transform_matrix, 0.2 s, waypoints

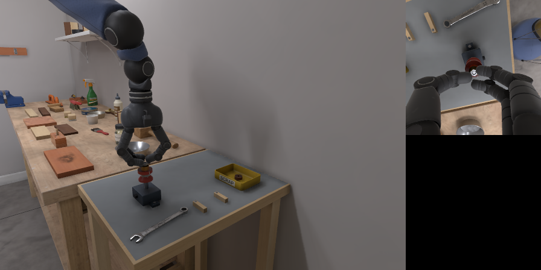R 544 -533 112, 0 0 -100, -59 81 0, 2, tips 0 -14 158, 15 14 161, -15 6 158. Base. Camera -61 -886 405, 92 27 -29, 29 -96 1
matrix: -0.805 -0.593 -0.003 0.544 -0.593 0.805 0.001 -0.533 0.002 0.002 -1.000 0.112; gripper: 0.002; thumb: 0.000 -0.014 0.158; index: 0.015 0.014 0.161; middle: -0.015 0.006 0.158
base: 0.000 0.000 0.000

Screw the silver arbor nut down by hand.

matrix: -0.978 -0.210 -0.004 0.543 -0.210 0.978 0.004 -0.536 0.003 0.005 -1.000 0.112; gripper: 0.000; thumb: 0.000 -0.009 0.156; index: 0.015 0.007 0.158
